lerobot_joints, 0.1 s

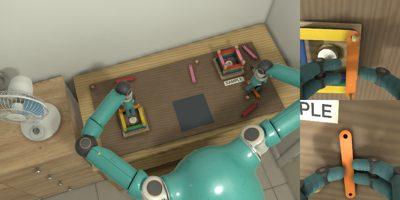R joints 95 118 -91 117 -81 64 -69, 366 -488 16, 1 0 -100, -4 -100 0, 10, tips 0 -16 129, 12 11 130, -12 11 131. L joints 114 61 -79 95 -82 87 48, 540 152 84, 0 0 -100, 98 -20 0, 25, tips 0 23 129, 12 -20 131, -12 -20 131. Torso joints 384. Base. Camera -129 252 1585, 40 -13 -91, -44 -90 -7
{"right_j1.pos": 95.3, "right_j2.pos": 117.8, "right_j3.pos": -91.1, "right_j4.pos": 116.6, "right_j5.pos": -80.7, "right_j6.pos": 63.8, "right_j7.pos": -69.2, "right_grip.pos": 8, "right_thumb_x.pos": 0.0, "right_thumb_y.pos": -15.9, "right_thumb_z.pos": 129.3, "right_index_x.pos": 11.5, "right_index_y.pos": 10.8, "right_index_z.pos": 130.4, "right_middle_x.pos": -11.5, "right_middle_y.pos": 11.1, "right_middle_z.pos": 130.6, "left_j1.pos": 114.2, "left_j2.pos": 60.8, "left_j3.pos": -79.2, "left_j4.pos": 95.4, "left_j5.pos": -82.1, "left_j6.pos": 86.5, "left_j7.pos": 48.5, "left_grip.pos": 20, "left_thumb_x.pos": 0.0, "left_thumb_y.pos": 22.7, "left_thumb_z.pos": 129.3, "left_index_x.pos": 11.5, "left_index_y.pos": -19.9, "left_index_z.pos": 130.9, "left_middle_x.pos": -11.5, "left_middle_y.pos": -19.6, "left_middle_z.pos": 130.8, "t1.pos": 383.9, "forward.pos": 0.0, "left.pos": 0.0, "turn_left.pos": 0.0}

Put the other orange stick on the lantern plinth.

{"right_j1.pos": 95.2, "right_j2.pos": 117.7, "right_j3.pos": -91.1, "right_j4.pos": 116.5, "right_j5.pos": -80.7, "right_j6.pos": 63.8, "right_j7.pos": -69.2, "right_grip.pos": 0, "right_thumb_x.pos": 0.0, "right_thumb_y.pos": -12.0, "right_thumb_z.pos": 128.3, "right_index_x.pos": 11.5, "right_index_y.pos": 7.8, "right_index_z.pos": 129.2, "right_middle_x.pos": -11.5, "right_middle_y.pos": 9.2, "right_middle_z.pos": 130.0, "left_j1.pos": 114.2, "left_j2.pos": 60.7, "left_j3.pos": -79.2, "left_j4.pos": 95.4, "left_j5.pos": -82.1, "left_j6.pos": 86.6, "left_j7.pos": 48.5, "left_grip.pos": 22, "left_thumb_x.pos": 0.0, "left_thumb_y.pos": 23.7, "left_thumb_z.pos": 129.3, "left_index_x.pos": 11.5, "left_index_y.pos": -21.5, "left_index_z.pos": 130.8, "left_middle_x.pos": -11.5, "left_middle_y.pos": -21.2, "left_middle_z.pos": 130.8, "t1.pos": 383.9, "forward.pos": 0.0, "left.pos": 0.2, "turn_left.pos": 0.0}
